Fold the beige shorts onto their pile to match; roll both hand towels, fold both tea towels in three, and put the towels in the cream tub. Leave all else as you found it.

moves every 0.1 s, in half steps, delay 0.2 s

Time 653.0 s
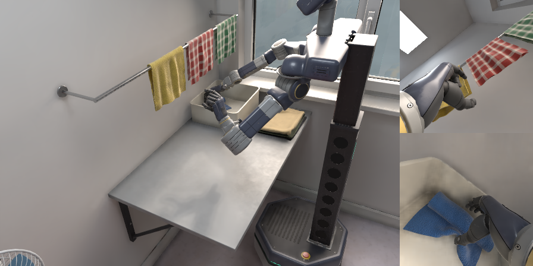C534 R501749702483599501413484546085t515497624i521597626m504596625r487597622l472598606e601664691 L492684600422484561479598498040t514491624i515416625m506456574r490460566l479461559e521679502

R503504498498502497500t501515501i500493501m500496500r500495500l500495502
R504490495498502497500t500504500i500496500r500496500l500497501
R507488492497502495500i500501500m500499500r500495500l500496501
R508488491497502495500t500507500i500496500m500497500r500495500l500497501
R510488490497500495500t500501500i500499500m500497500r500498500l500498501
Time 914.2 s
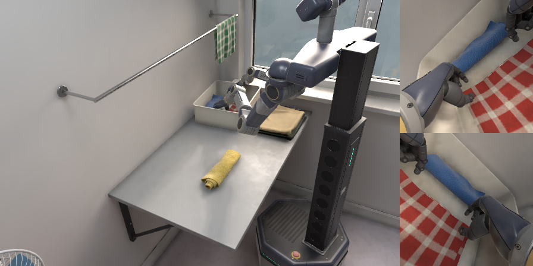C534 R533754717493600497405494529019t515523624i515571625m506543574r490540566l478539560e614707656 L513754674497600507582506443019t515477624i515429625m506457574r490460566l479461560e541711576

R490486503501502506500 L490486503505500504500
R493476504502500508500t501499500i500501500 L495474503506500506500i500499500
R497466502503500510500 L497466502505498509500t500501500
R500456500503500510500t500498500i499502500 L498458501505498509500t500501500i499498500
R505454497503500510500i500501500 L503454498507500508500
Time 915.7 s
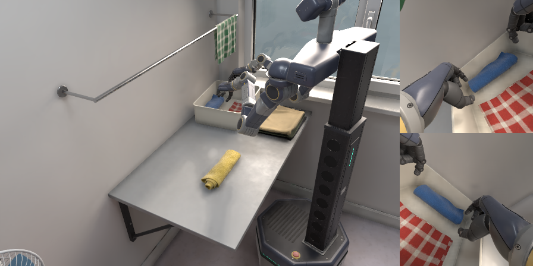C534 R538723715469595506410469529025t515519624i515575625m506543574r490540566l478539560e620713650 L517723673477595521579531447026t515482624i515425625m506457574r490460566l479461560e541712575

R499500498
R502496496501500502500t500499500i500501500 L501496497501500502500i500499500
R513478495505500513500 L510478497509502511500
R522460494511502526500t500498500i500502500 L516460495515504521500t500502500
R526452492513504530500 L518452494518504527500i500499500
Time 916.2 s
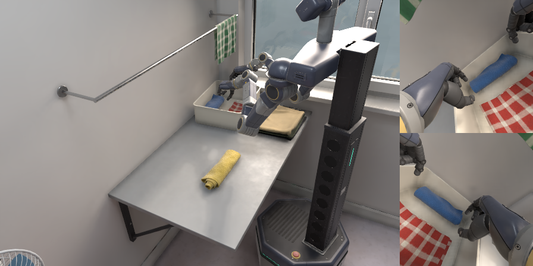C534 R539721715469595506410468529025t515519624i515575625m506543574r490540566l478539560e620713650 L518721673476595521578532446026t515482624i515425625m506457574r490460566l479461560e541712575

R526452492513504530500t500498500i500502500 L519454496521504527500i500498500
R522456494512502532500 L517456497521504527500i500499500
R520458495512502532500t500498500i500502500 L514458496521504527500t501502500i500498500
R520460495513504530500 L512458497521504527500i500499500
R519460493513504530500t500498500 L514460496518504527500t500502500i500498500
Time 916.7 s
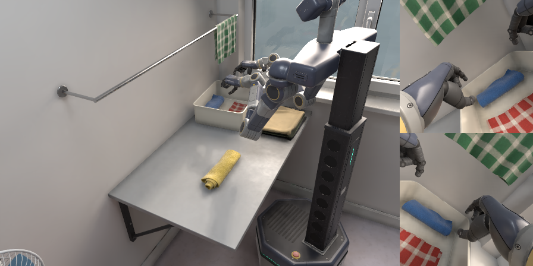C534 R544709714444581517423442526029t515516624i515577625m506543574r490540566l478539560e627718642 L522709673455581537565558451029t515483624i515423625m506457574r490460566l479461560e544715570

R518460494514504531500 L513462495518504527500i500499500
R514464496514502531500i500501500 L511466496520504526500t500501500i500499500
R511466496513500527500 L511466498518502527500e495500491
R510468497514500524500i500501500 L509466499515500526500t500501500i500499500
R508466498515500526500 L508466498514500524500
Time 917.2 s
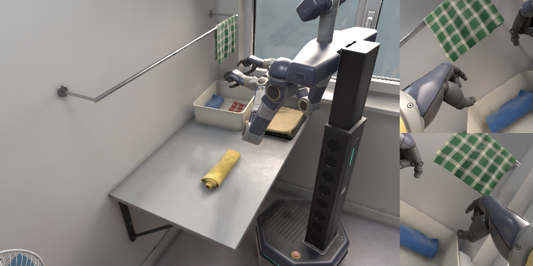C534 R548697714424559528445419520032t515514624i515579625m506543574r490540566l478539560e632722635 L524697673439559552545580462032t515485624i515421625m506457574r490460566l479461560e546717565

R510468497515500526500t501499500i500501500 L510468497514500524500t500501500
R510468497516500523500 L510468497515500526500
R508468498516498523500t500499500 L508470498513500527500t500501500i500499500
R508468498516498523500 L506470499512500525500
R508470498517500525500t500499500i500501500 L507470500514502524500t500501500
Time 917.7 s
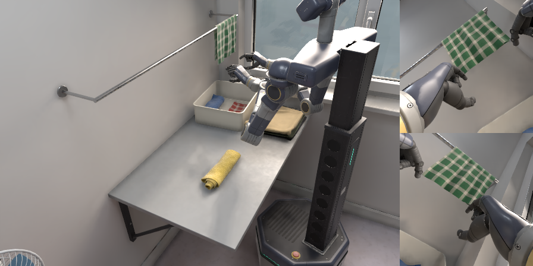C534 R551687714413535535465407508033t515514624i515580625m506543574r490540566l478539560e633722632 L527687673427535559523594474033t515486624i515420625m506457574r490460566l479461560e544717564

R506472499517500525500 L508472498514502524500
R505470497516500523500t500499500 L505472497514500524500t500501500i500499500
R505472497516500523500 L505472497514500524500
R503474498516498523500t500499500i500501500 L506474499515500526500t500501500i500499500
R504474500516500523500 L503476498515500526500
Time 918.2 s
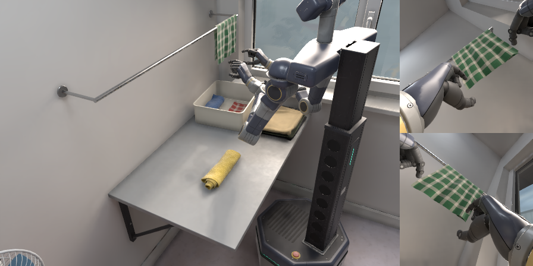C534 R552678714408509538488401493034t515513624i515581625m506543574r490540566l478539560e631722632 L528678673422509562500599486035t515487624i515419625m506457574r490460566l479461560e541716565

R502476499517500525500t500499500 L502478499512500525500t500501500i500499500
R502478499515500526500 L502478499512500525500
R502480499513500522500 L502478499513500522500
R502486499510500513500 L501486497508500514500
hold
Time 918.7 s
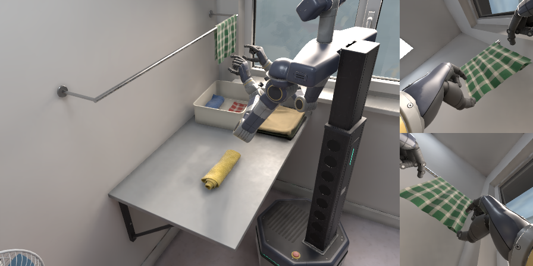C534 R553671714409481537511403478036t515512624i515582625m506543574r490540566l478539560e626720635 L529671674423482562475597498036t515488624i515418625m506457574r490460566l479461560e536712567

hold
hold
hold
hold
hold
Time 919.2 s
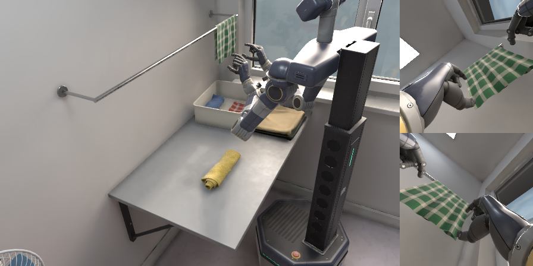C534 R553669715410475536516405474036t515512624i515582625m506543574r490540566l478539560e624719637 L529669674425475561470595502036t515489624i515418625m506457574r490460566l479461560e534711568

R500500496
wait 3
R485496506501498502500 L487500505501502502500
R471494514502498503500 L473500513502502503500
R465494516502500503500 L466500517504500502500
R465494516502500503500 L468500516504500502500
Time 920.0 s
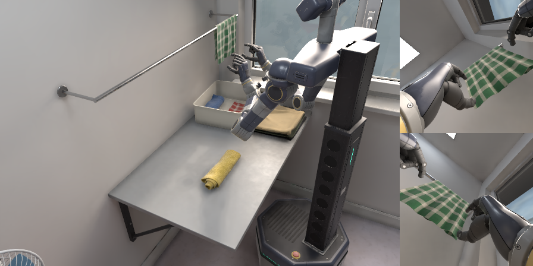C534 R552669715410474535517405474036t515512624i515582625m506543574r490540566l478539560e623718638 L528669674425474561469595502036t515489624i515418625m506457574r490460566l479461560e533711568

R469492514502498503500 L470500515503500505500
R469492514502500503500 L470500515503500505500
R467494515502500503500 L470500515502502503500
R471494514502500503500 L471498514
R484496509 L482498508501500502500
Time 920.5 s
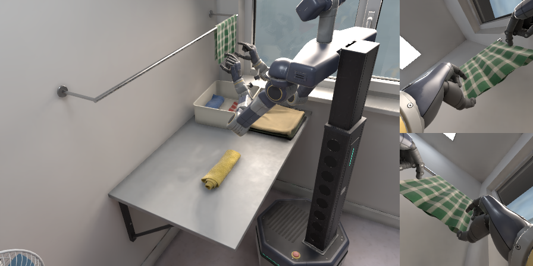C534 R542667720411470534521406472036t515512624i515582625m506543574r490540566l478539560e615713645 L519669680427470561465594505036t515489624i515418625m506457574r490460566l479461560e530706573

R496498500
R502498496500500500500
hold
hold
L501500497
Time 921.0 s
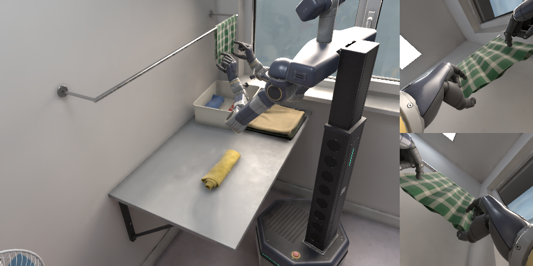C534 R538667722411468534523407471036t515512624i515582625m506543574r490540566l478539560e612710648 L515669682427468561464593506036t515489624i515418625m506457574r490460566l479461560e528704575

R500498500 L501502497
hold
L502500496
hold
hold
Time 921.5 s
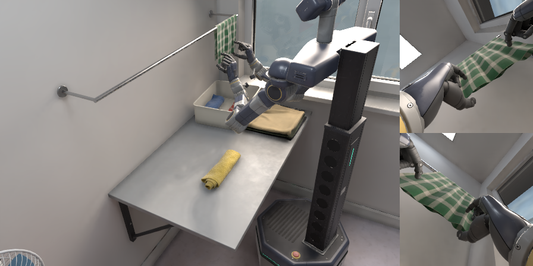C534 R538667722411468534523407472036t515512624i515582625m506543574r490540566l478539560e612710648 L515669682427468561464593506036t515489624i515418625m506457574r490460566l479461560e528704575

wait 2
Rt500502500i500498500 Lt500498500i500502500
Rt500504500i500496500 Lt500497500i500503500
Rt500501500i500499500 Lt500499500i500501500
Rt500503500i500497500 L501496497t500497500i500503500
Rt500501500i500499500 Lt501500500i500501500
R502496496t500502500i500498500 Lt500499500i500502500
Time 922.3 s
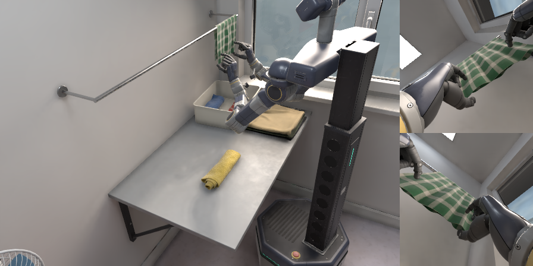C534 R538667722411468534523407472032t515514624i515579625m506543574r490540566l478539560e612710648 L515669682427468561464593506034t515487624i515420625m506457574r490460566l479461560e528705574

Rt500501500 Lt501494499i501507499m500500499r500500499l500500499
Rt500503500i500497500 Lt500497500i500503500m500499500r501500500l500499500
Rt501508499i501492499m500500498r500500498l501500498 Lt500495500i500505500m500500499r500500499
Rt500501500i500499500m500501500r501500500l501500500 Lt499501501i499498501m500500501r500500501
Rt500501500i500500501m500500501 Lt499500500i500501500
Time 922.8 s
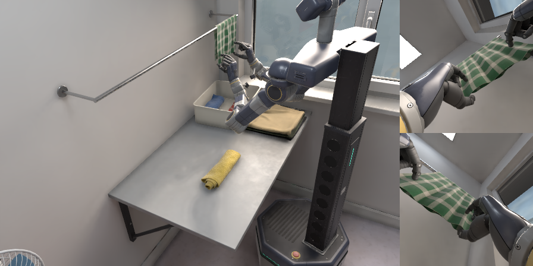C534 R538666722411468534523407472028t515517624i515576625m506543574r490540566l478539560e612710648 L515669682427468561464593506027t516482624i515425625m506456574r490460566l479461559e528704574

Rt500502500i500499500m500500501r500500501 L503498498t500497500i500504500r500500501l500501500
R501496497t500508499i500491499m500500498r499500498l500500498 L503496498t501490498i501510498m500500498r500500498l500500498
Rt500514497i501486497m500500497r499500497 Lt500499500i500501500m500500499r500500499l500501500
Rt500511498m500500497r500500497l501500497 Li500497500m500500501
Rt501508499i501493499m500500497r500500497l501500497 Lt499502501i499498501m500500501r500500501
Rt500502500i500499500m500500497r500500497 Lt500494499i500506499m500500499r500500499l500499499
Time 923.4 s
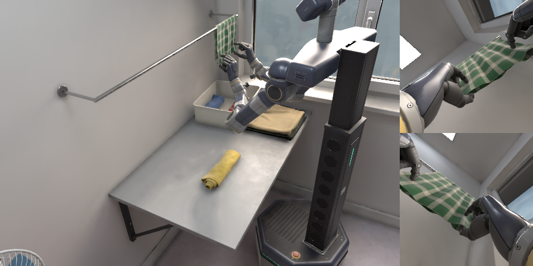C534 R538666722411468534523407472013t516527623i516566624m506544572r490540564l479539558e612710648 L516669682427468561464593506017t516476624i516431625m506457573r490460565l478461559e528704575

R502498496t500499501i500501501m500500497r500500497l500500498 Lt501488498i501513498m500500497r500500497l501500497
Rt499497501i499502501m500500497r500500497l500500498 Lt501486497i502514497m500500497l501499497
Rt499497501i499503501r500501498l500501499 Lt501493499i501507499m500500497r500500497
Ri499502501r500501500 L501498497t500498500i500501500m500500497r500500497l501499498
R501496497t500498501m500500501l500501501 Lt499502501i499498501m500500497l500500498
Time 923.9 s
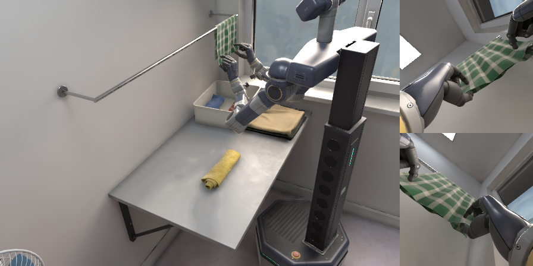C534 R538666722411468534523407472006t516532623i516562624m507544567r490540560l479539554e612710648 L516669682427468561464593506006t516469623i516439623m506457571r490460563l479461557e528704575

Rt500498501i499503501m500500508r500500507l500499506 Lm500500497r500500497l500500498
Rt500502500i500499500 L502496496t500496499i500504499m500500497r500499498l500500498
Rt501508498i501493498m500500503r500500502l500499502 Lt500494499i500506499m500500497r500499498l500499498
R502496496t501513497i502488497m500500497r500500497l501500497 L501498497t501491498i501508498m500499498r500499498l500499498
Rt501512497i502489497l501500497 Lt501492498i501507498m500499498
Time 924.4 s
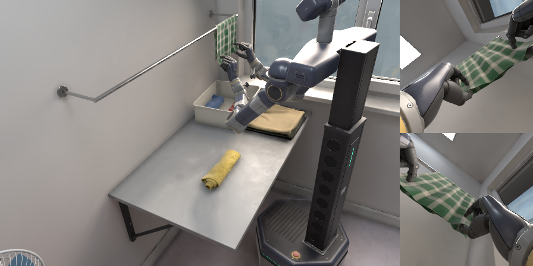C534 R538666722411468534523407472010t515529624i515565625m507543573r490540565l479539559e612710648 L516669682427468561464593506004t515467623i516441624m506457567r490460559l479460554e528704575

Rm500500497r500500497l501501497 Li501506498r500499498l500499498
Rt500505499i500495499m500500497r500500497l500500498 Lt500494498m500499498
Rt500505499m500500497l500500498 L501496497i501506498r499499499
Rt500506498i500494498m500500497r500500497l500500498 Lr499499499
Rt500507498i501493498m500500497l500501498
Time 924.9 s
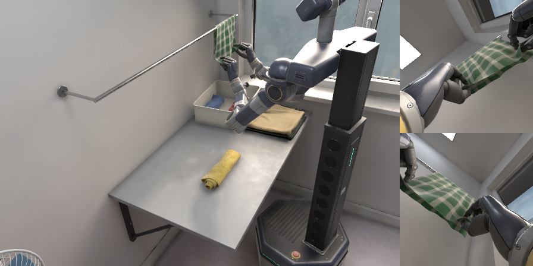C534 R538666722411468534523407472000t516541622i517555623m507543569r491540561l479540555e612711648 L516668682427468561464593506000t516461622i517446623m506456563r490458557l478459551e528704574

Rm500500497r499501498l500501498 Li501506498
Lt501494498r500499500
Rt500507498i501492497m500501498r500501499l500501499 Li501507498
Rr500501499l500501499 Lt501493498
Rt500508497
Rm500501499r500501499 Lt501492498i501507498
Rr500501499
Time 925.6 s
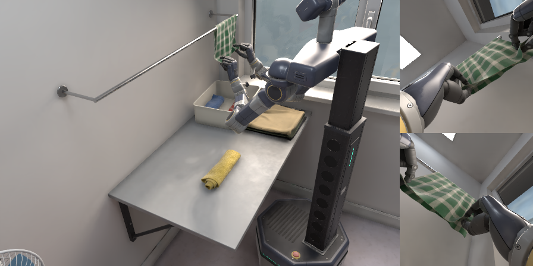C534 R538666722411468534523407472000t516542622i516554624m507544563r490542557l478541551e612711648 L516668682427468561464593506000t516461622i517447623m506455562r490457556l478458551e528704574

Rr500502499
Lt501491497i502508497
hold
Li501509497
hold
R502496496 L502498496
Lt501490497
L501498497
hold
Lt501489496i502510496
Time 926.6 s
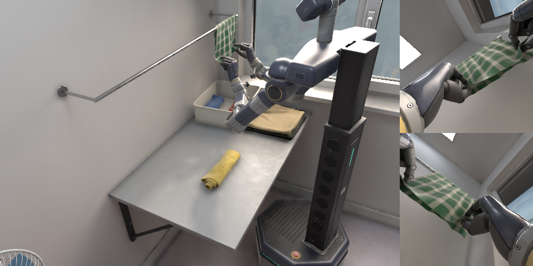C534 R538665722411468534523407471000t516542622i516554624m507545562r490543556l478542551e612711647 L516668682427468561464593506000t515461623i517447624m506455562r490457556l478458551e528704574

hold
hold
hold
hold
hold
hold
Lt501490497
hold
hold
hold
Lt501490496
hold
hold
hold
hold
hold
hold
hold
hold
hold
hold
Lt502490497
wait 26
Li501511496
hold
hold
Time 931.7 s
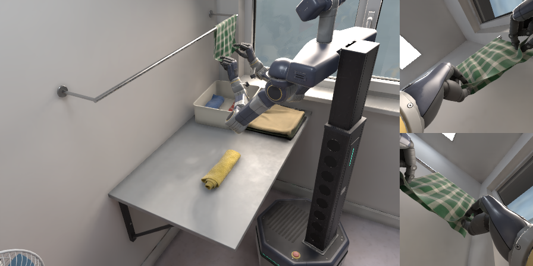C534 R538665722411468534523407472000t516542622i516554624m507545562r490543556l478542551e612711647 L516668682427468561464593506000t514459623i517447624m506455562r490457556l478458551e528704574

Lt503489496
hold
R509498492 L509498492501500497500
R527496482496498498500 L527496482500500496500
R541492474495498496500 L540492472497500495500
R546488471495500496500 L543488470497502495500i502511495
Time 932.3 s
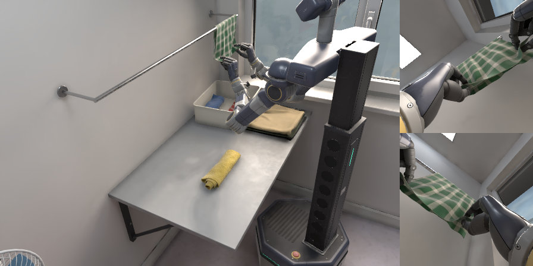C534 R540665721411469534522407472000t516542622i516554624m507545562r490543556l478542551e613711647 L517668681427469561465594506000t514459623i517447625m506455562r490457556l478458551e528705574

R546488471495500496500 L541488471499502494500
R541486471497498495500 L541488474499502494500
R541484474497498495500 L539486475499502494500
R541484474495498496500 L538484473499500494500
R541482474495498496500 L540480472499500494500
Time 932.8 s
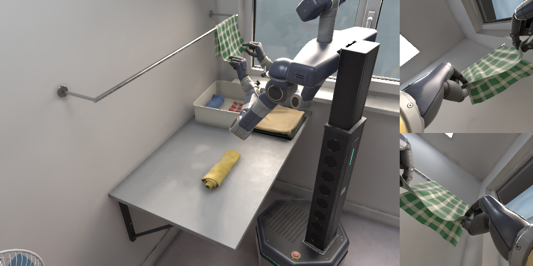C534 R552662714409475534518404476000t516542622i516554624m507545562r490543556l478542551e621718638 L529665674426475563471596504000t514459623i517447624m506455562r490457556l478458551e532710568

R541476474496500498500 L541474471499502494500
R542470473496500498500 L541470471500502496500
R542464473495498499500 L540464472500500496500
R541458474495498499500 L540456472501500495500
R538454473496500498500 L538452473501500495500
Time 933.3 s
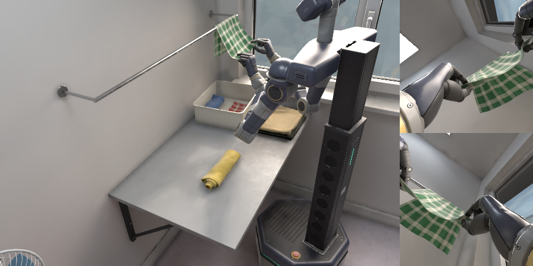C534 R563656707408480534514403481000t516542622i516554624m507545562r490543556l478542551e629721632 L539659667425480563477597503000t514459623i517447624m506455562r490457556l478458551e537714566

R534452475496500498500 L534450475500500496500i502511496
R530448480496500498500 L531446477500502496500
R524444481497500499500 L524442481502502496500
R519440485497498502500 L519438485
R515434487 L517432486503500498500
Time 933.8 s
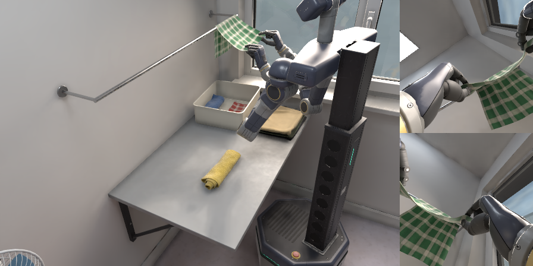C534 R573643702408484535512402486000t516542622i516554624m507545562r490543556l478542551e632722630 L549645661425484564482598503000t514459623i517447624m506455562r490457556l478458551e541714570

R515428487498500501500e491490540 L514426485503502498500
R513426486498498501500 L513424486503502498500
R511426487497498502500 L509424488
R508428491 L508426491503502501500
R505432493499500503500 L507428492503502501500e492460546
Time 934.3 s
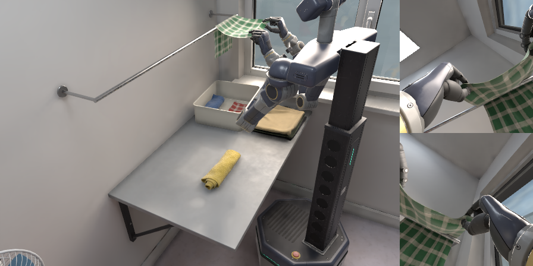C534 R576624699407484534513402489000t516542622i516554624m507545562r490543556l478542551e629720640 L553626658425484564484599506000t514459623i517447624m506455562r490457556l478458551e541708581

R504434491500500504500 L504430491504500500500
R504434491 L502432492504500502500
R504434491499500503500 L502434492504500502500
R503438494499500503500 L502434492
R503442494500500504500 L503438494503500501500
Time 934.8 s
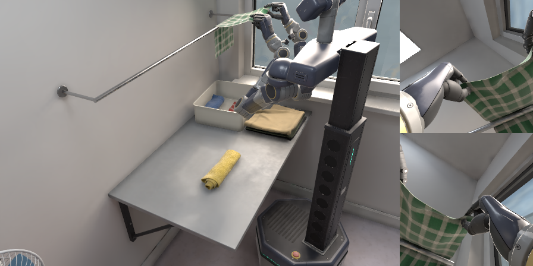C534 R578606697408482533515402489000t516542622i516554624m507545562r490543556l478542551e624712654 L554606657426482564483598508000t514459623i517448624m506455562r490457556l478458551e540698594

R503444494 L503444494504500502500
R502448492 L502448492
R502452492501500502500 L502452492
R502454492 L502454492
R503456494 L503456494
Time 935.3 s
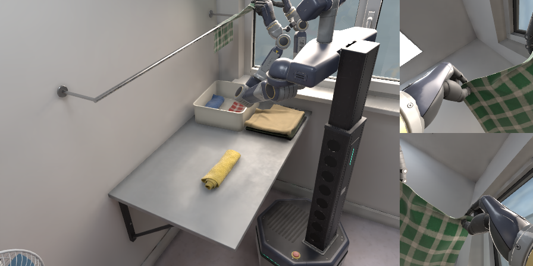C534 R578591697408480533518402490000t516542622i516554624m507545562r490543556l478542551e619702666 L555590656426480564483598510000t514459623i517448624m506455562r490457556l478458551e541687603

R503458494 L505458493501500502500
R503460494 L502458492e495466515
R502460492501500502500 L503460494
R502462492 L503464494503500501500
R502466492 L502466492
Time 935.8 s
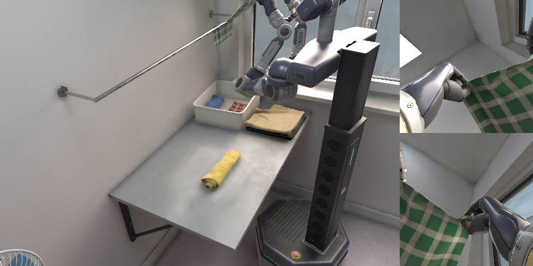C534 R579579696408479533518402489000t516542622i516554624m507545562r490543556l478542551e615692673 L555578655426480564482598510000t514459623i517448624m506455562r490457556l478458551e542677609

R505468493 L502468492
R505470493 L503472494
R503472494501502502500 L503474494
R501478495 L503480494501502502500
hold
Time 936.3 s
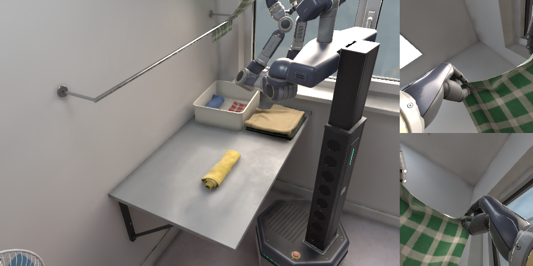C534 R580570695408479533519402489000t516542622i516554624m507545562r490543556l478542551e613683678 L556570655426479563482598511000t514459623i517448624m506455562r490457556l478458551e544670612

hold
L500498496
R501498495
hold
hold
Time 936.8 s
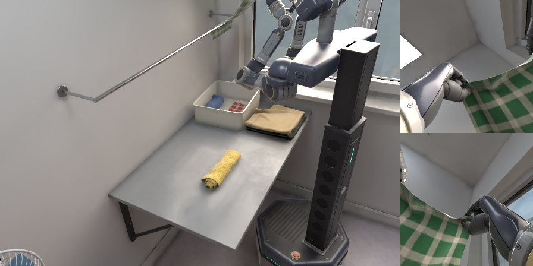C534 R580568695408478534519403489000t516542622i516554624m507545562r490543556l478542551e613681679 L556568654426478564481598512000t514459623i517448624m506455562r490457556l478458551e544668613

R499498494
L499500494
hold
hold
R501498495
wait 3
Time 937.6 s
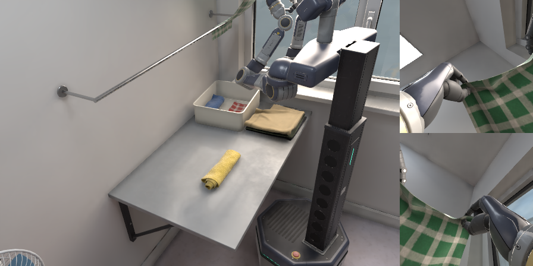C534 R580568695408478534519403489000t516542622i516554624m507545562r490543556l478542551e613681679 L556568654426478564481598512000t514459623i517448624m506455562r490457556l478458551e544668613

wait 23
R498482497 L500482496
R498468497499500498500 L498468497499500498500
R497464495 L498464497
R500466496499500498500 L500466496499500498500
R498470497 L500470496
R500474496 L499476498
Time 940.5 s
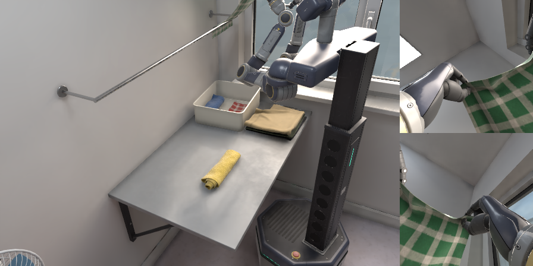C534 R580563695408479534518402489000t516542622i516554624m507545562r490543556l478542551e612675681 L556563654426479564482598511000t514459623i517448624m506455562r490457556l478458551e545663614

R498478497499500498500 L498480497499500498500
R497482495 L498482497
R499486494501500497500 L500486496
R500492496 L500492496499500498500
R500496496500500500500
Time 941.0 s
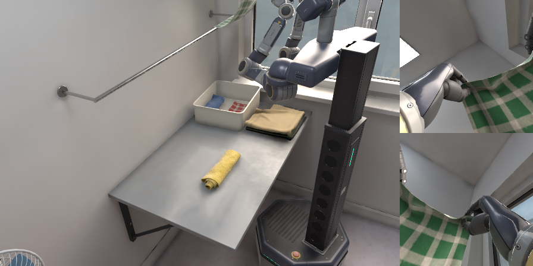C534 R579557695408481534517402490000t516542622i516554624m507545562r490543556l478542551e611668683 L555557655426481564483598510000t514459623i517448624m506455562r490457556l478458551e547657616

hold
L500498496
hold
hold
hold
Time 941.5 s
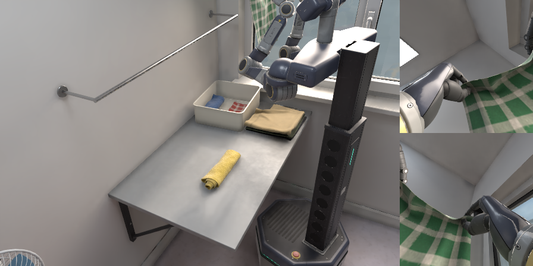C534 R579556695408481534516402490000t516542622i516554624m507545562r490543556l478542551e611667684 L555556655426482564484598509000t514459623i517448624m506455562r490457556l478458551e547656616

hold
hold
hold
hold
hold
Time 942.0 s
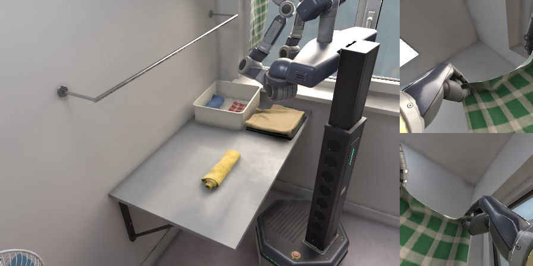C534 R579556695408481534516402490000t516542622i516554624m507545562r490543556l478542551e611667684 L556556655426482564484598509000t514459623i517448624m506455562r490457556l478458551e547656616

hold
hold
hold
hold
hold
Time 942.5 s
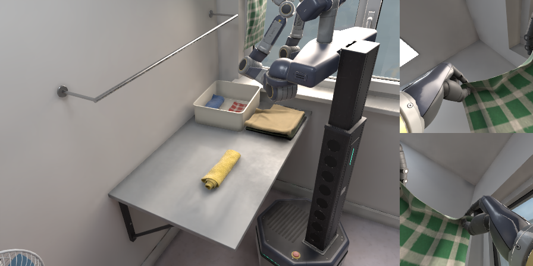C534 R579556695408481534516402490000t516542622i516554624m507545562r490543556l478542551e611667684 L555556655426482564484598509000t514459623i517448624m506455562r490457556l478458551e547656616

hold
hold
hold
hold
hold
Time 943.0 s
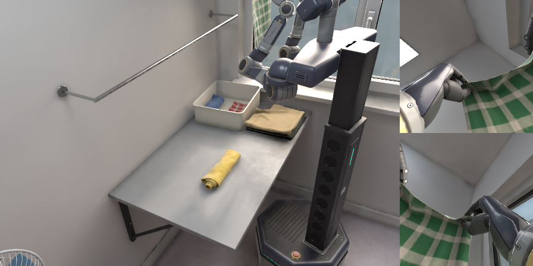C534 R579556695408481534516402490000t516542622i516554624m507545562r490543556l478542551e611667684 L555556655426482564484598509000t514459623i517448624m506455562r490457556l478458551e547656616

hold
hold
hold
hold
hold
